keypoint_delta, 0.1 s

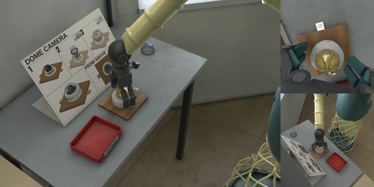R -83 980 913, 0 100 0, 42 0 -91, 112. Camera 1017, -1 73 69, 100 1 0

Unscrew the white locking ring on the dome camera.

R500500500512500474488501527
